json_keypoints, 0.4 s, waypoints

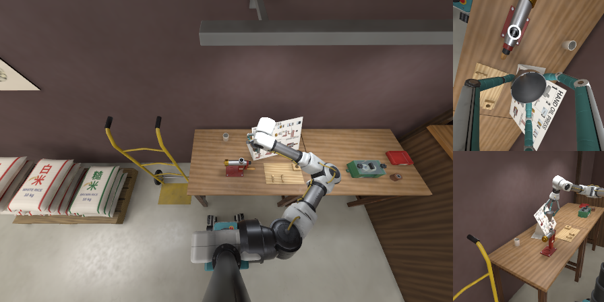R 560 -227 314, 27 -5 -96, 96 -8 27, 71, tips 0 -41 199, 38 21 199, -36 22 199. Base. Camera 45 -12 1165, 48 -2 -88, -4 -100 0
{"arm": {"points": [527.3, -221.1, 429.4, 516.1, -223.1, 301.5, 603.4, -230.8, 326.5], "thumb": [0.0, -40.7, 199.1], "index": [37.5, 21.3, 199.5], "middle": [-36.2, 21.6, 199.1]}, "base": [0.0, 0.0, 0.000]}

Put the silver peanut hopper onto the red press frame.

{"arm": {"points": [482.0, -150.7, 431.3, 482.6, -150.7, 305.4, 555.1, -147.2, 328.8], "thumb": [0.0, -28.8, 197.3], "index": [21.2, 12.5, 196.5], "middle": [-20.1, 11.6, 196.1]}, "base": [0.0, -0.1, 0.000]}
